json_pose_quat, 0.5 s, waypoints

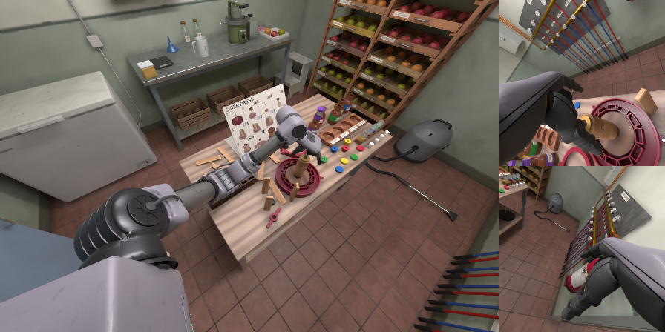R 423 -451 501, 0 0 -100, 100 0 0, 96, tips 15 -12 123, 26 105 124, 5 106 125, -16 106 122, -40 102 103. L 601 374 225, 14 9 -99, -72 70 -4, 71, tips 15 12 123, 26 -104 124, 5 -43 75, -11 -40 66, -27 -38 59. Base. Head 65 54. Camera 190 66 789, 24 53 -81, 91 -42 0
{"right": {"position": [0.423, -0.451, 0.501], "rotation": [0.000, -0.707, -0.707, 0.000], "gripper": 0.096, "thumb": [0.015, -0.012, 0.123], "index": [0.026, 0.105, 0.124], "middle": [0.005, 0.106, 0.125], "ring": [-0.016, 0.106, 0.122], "little": [-0.040, 0.102, 0.103]}, "left": {"position": [0.601, 0.374, 0.225], "rotation": [0.085, -0.390, 0.917, 0.015], "gripper": 0.071, "thumb": [0.015, 0.012, 0.123], "index": [0.026, -0.104, 0.124], "middle": [0.005, -0.043, 0.075], "ring": [-0.011, -0.040, 0.066], "little": [-0.027, -0.038, 0.059]}, "base": [0.000, 0.000, 0.000], "head": [1.142, 0.946]}

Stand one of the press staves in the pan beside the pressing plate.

{"left": {"position": [0.588, 0.361, 0.222], "rotation": [0.112, -0.305, 0.946, 0.004], "gripper": 0.044, "thumb": [0.015, -0.007, 0.124], "index": [0.024, -0.086, 0.126], "little": [-0.027, -0.037, 0.059]}}
